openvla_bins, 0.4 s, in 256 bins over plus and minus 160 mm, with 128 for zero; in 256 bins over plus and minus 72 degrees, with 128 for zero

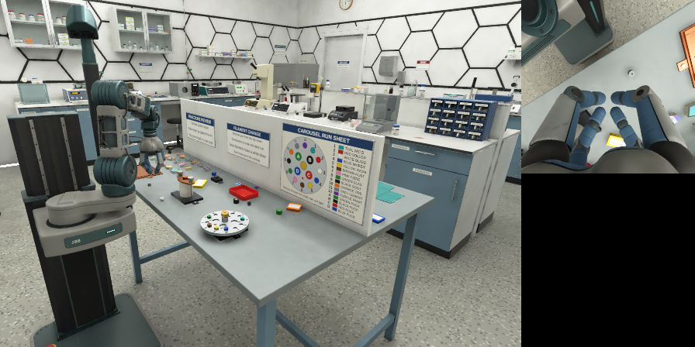R -498 -17 1409, -2 95 31, 58 -24 78, 18, tips 0 -19 156, 20 0 156, 0 18 156, -19 0 156. Base. Camera 1407, 2 -94 -33

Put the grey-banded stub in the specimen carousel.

105 126 163 129 128 128 13 128 133 126 121 128 124 128 120 124 135 128 124 128 128 128
